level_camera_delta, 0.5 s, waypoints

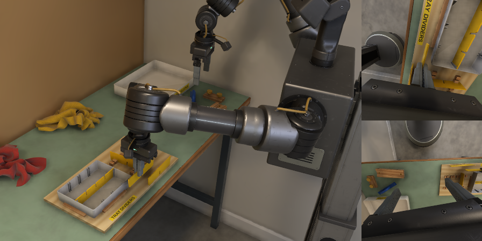R 117 682 1363, 0 100 0, -34 0 -94, 110. L -82 907 1079, 0 100 0, -86 0 51, 2. Camera 990, 3 54 84, 100 -6 0

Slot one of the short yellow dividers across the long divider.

R501500500 L467477480500458500498
